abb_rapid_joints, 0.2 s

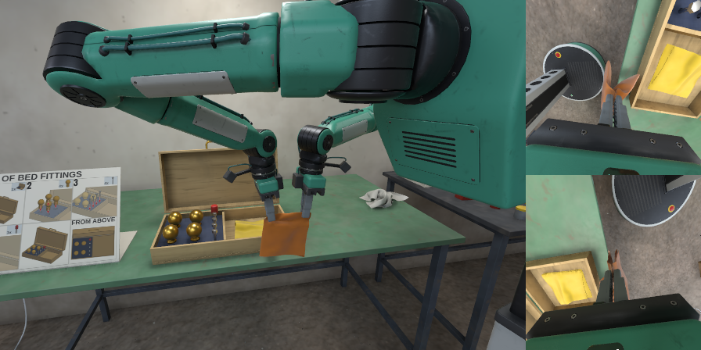R joints 73 0 -101 105 67 -79 31, 368 148 165, 4 9 -100, -97 23 -1, 4. L joints 92 60 -124 130 72 -58 -30, 391 246 166, -2 -14 -99, 97 -22 1, 3. Torso joints 781. Base. Camera -210 522 494, 88 -37 -30, -40 -92 -2
T_ROB_R: MoveAbsJ [73.0,-0.4,-101.4,104.6,66.7,-79.4,31.5], vmax, fine, tool0;
T_ROB_R: g_MoveTo 3.7;
T_ROB_L: MoveAbsJ [91.7,60.0,-124.0,129.9,72.1,-57.8,-30.3], vmax, fine, tool0;
T_ROB_L: g_MoveTo 3.2;
Set_torso [781.5];
Set_base [0.0,0.0,0.0];

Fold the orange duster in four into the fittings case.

T_ROB_R: MoveAbsJ [71.8,-5.1,-101.3,97.5,66.8,-78.5,29.3], vmax, fine, tool0;
T_ROB_R: g_MoveTo 1.3;
T_ROB_L: MoveAbsJ [89.8,65.2,-122.7,127.3,73.2,-58.1,-37.9], vmax, fine, tool0;
T_ROB_L: g_MoveTo 5.5;
Set_torso [784.7];
Set_base [-0.2,0.0,0.0];
